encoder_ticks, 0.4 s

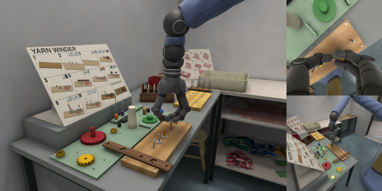R joints -3 120 -21 117 -56 16 -103, 492 -686 62, 0 1 -100, -77 -64 0, 5, tips 0 -17 159, 15 10 160, -15 12 161. Torso joints 568. Base. Camera 320 -13 373, 38 -88 -29, -92 -39 0
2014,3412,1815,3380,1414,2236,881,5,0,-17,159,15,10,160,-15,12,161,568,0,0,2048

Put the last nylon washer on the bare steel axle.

2020,3411,1805,3383,1419,2226,879,0,0,-13,157,15,7,159,-15,9,160,568,0,0,2048
